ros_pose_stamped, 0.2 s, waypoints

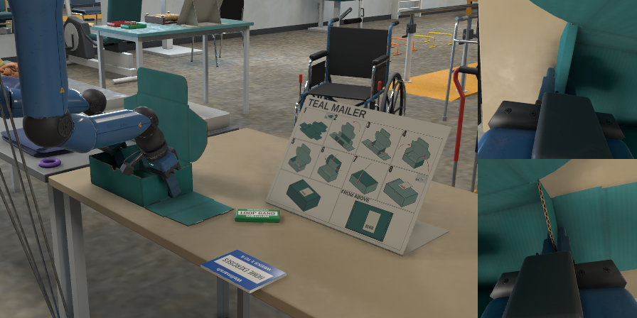R 445 -119 22, 39 1 -92, 1 -100 -1, 6. L 439 127 24, 34 1 -94, 2 -100 0, 14. Base. Camera -513 -1417 639, 64 70 -31, 74 -68 0
right_pose: {position: {x: 0.4450, y: -0.1186, z: 0.0221}, orientation: {x: -0.980, y: -0.002, z: -0.200, w: 0.004}}
right_gripper: {position: 0.0063}
left_pose: {position: {x: 0.4392, y: 0.1269, z: 0.0236}, orientation: {x: -0.985, y: -0.007, z: -0.175, w: 0.003}}
left_gripper: {position: 0.0141}
base: {forward: 0.0000, left: 0.0000, turn_left: 0.000}

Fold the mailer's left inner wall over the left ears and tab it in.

right_pose: {position: {x: 0.4442, y: -0.1201, z: 0.0139}, orientation: {x: -0.981, y: -0.002, z: -0.195, w: 0.001}}
right_gripper: {position: 0.0000}
left_pose: {position: {x: 0.4402, y: 0.1274, z: 0.0069}, orientation: {x: -0.985, y: -0.002, z: -0.175, w: 0.002}}
left_gripper: {position: 0.0120}
base: {forward: -0.0001, left: -0.0002, turn_left: 0.000}
